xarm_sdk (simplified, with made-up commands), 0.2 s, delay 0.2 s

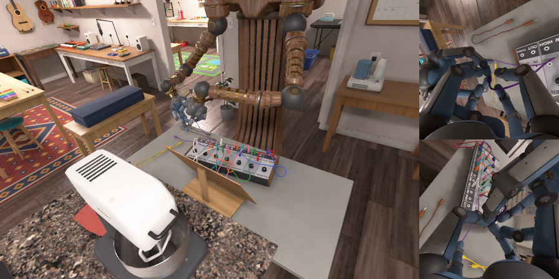R 551 -162 200, 23 79 -57, 96 -28 0, 3, tips 0 -10 162, 116 0 177, 0 13 163, -116 0 177. L 555 -150 225, -16 -55 -82, -52 76 -40, 42, tips 0 30 179, 31 0 179, 0 -31 179, -31 0 179. Base. Camera 1362 641 879, -62 -51 -59, -58 81 -9
right.set_servo_cartesian([551.2, -161.6, 200.3, -179.9, -54.9, 73.4])
right.set_gripper_position(14)
right.move_thumb(0.0, -10.1, 162.4)
right.move_index(115.9, 0.1, 176.5)
right.move_middle(-0.1, 12.7, 163.2)
right.move_ring(-116.0, -0.1, 177.0)
left.set_servo_cartesian([555.5, -149.8, 225.0, -153.9, -24.0, -157.0])
left.set_gripper_position(181)
left.move_thumb(0.0, 30.3, 178.7)
left.move_index(30.6, -0.1, 178.9)
left.move_middle(-0.3, -30.8, 179.0)
left.move_ring(-31.0, 0.0, 178.7)
base.move(0.0, 0.0, 0.0)

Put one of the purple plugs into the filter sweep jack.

right.set_servo_cartesian([551.2, -161.7, 200.3, -180.0, -54.9, 73.5])
right.set_gripper_position(0)
right.move_thumb(0.0, 11.9, 141.4)
right.move_index(116.0, 0.1, 176.5)
right.move_middle(-0.1, -23.3, 122.2)
right.move_ring(-116.2, -0.1, 176.8)
left.set_gripper_position(120)
left.move_thumb(0.0, 23.8, 178.7)
left.move_index(22.6, -0.1, 179.0)
left.move_middle(-0.3, -22.7, 179.0)
left.move_ring(-23.1, 0.0, 178.8)
